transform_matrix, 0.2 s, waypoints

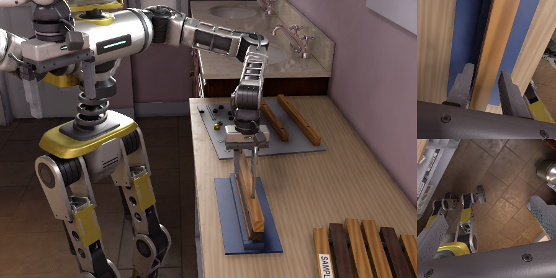R 336 -322 437, 0 0 -100, 0 -100 0, 110. L 452 128 125, 0 0 -100, -74 -67 0, 34. Base. Camera 1054 -799 778, -55 70 -46, 78 62 1
right matrix: 1.000 0.000 0.000 0.336 0.000 -1.000 0.001 -0.322 0.000 -0.001 -1.000 0.437; gripper: 0.110
left matrix: 0.675 -0.738 0.000 0.452 -0.738 -0.675 0.001 0.128 -0.001 0.000 -1.000 0.125; gripper: 0.034
base: 0.000 0.000 0.000

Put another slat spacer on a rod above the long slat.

left matrix: 0.675 -0.738 0.000 0.454 -0.738 -0.675 0.001 0.133 -0.001 -0.001 -1.000 0.158
